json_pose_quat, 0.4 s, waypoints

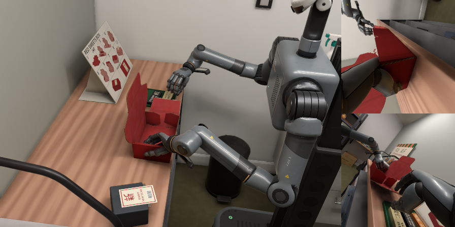R 510 -290 78, 25 54 -80, 35 72 59, 28, tips 16 24 124, 26 69 125, 6 69 124, -15 70 121. L 567 133 37, 80 12 -59, -8 99 8, 3, tips 14 -38 123, 24 -57 124, 6 -58 125, -14 -58 120. Base. Camera 389 1146 931, 8 -82 -56, -99 -14 6
{"right": {"position": [0.510, -0.290, 0.078], "rotation": [0.067, 0.214, 0.926, 0.305], "gripper": 0.028, "thumb": [0.016, 0.024, 0.124], "index": [0.026, 0.069, 0.125], "middle": [0.006, 0.069, 0.124], "ring": [-0.015, 0.070, 0.121]}, "left": {"position": [0.567, 0.133, 0.037], "rotation": [0.451, -0.019, 0.890, 0.055], "gripper": 0.003, "thumb": [0.014, -0.038, 0.123], "index": [0.024, -0.057, 0.124], "middle": [0.006, -0.058, 0.125], "ring": [-0.014, -0.058, 0.120]}, "base": [0.000, 0.000, 0.000]}

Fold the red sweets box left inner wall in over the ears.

{"right": {"position": [0.509, -0.288, 0.040], "rotation": [0.067, 0.213, 0.926, 0.303], "index": [0.025, 0.069, 0.125], "ring": [-0.014, 0.069, 0.121]}, "left": {"position": [0.566, 0.136, 0.029], "rotation": [0.451, -0.018, 0.890, 0.060], "gripper": 0.000, "thumb": [0.021, -0.073, 0.105], "index": [0.022, -0.037, 0.115], "middle": [0.006, -0.047, 0.120], "ring": [-0.014, -0.057, 0.119]}}
